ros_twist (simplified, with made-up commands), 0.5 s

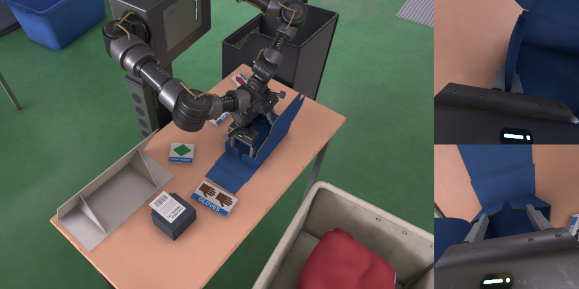R 496 -137 85, 0 0 -100, -100 4 0, 82. L 506 107 32, 45 -1 -89, -4 -100 -1, 8. Base. Camera 935 -927 1252, -36 51 -78, 82 57 -1

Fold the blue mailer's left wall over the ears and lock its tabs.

right_twist: {linear: {x: 0.000, y: 0.000, z: 0.000}, angular: {x: 0.00, y: 0.00, z: 0.00}}
right_gripper: {position: 0.083}
left_twist: {linear: {x: 0.000, y: 0.005, z: -0.012}, angular: {x: 0.00, y: -0.01, z: -0.01}}
left_gripper: {position: 0.023}
cmd_vel: {linear: {x: 0.000, y: 0.000}, angular: {z: 0.000}}
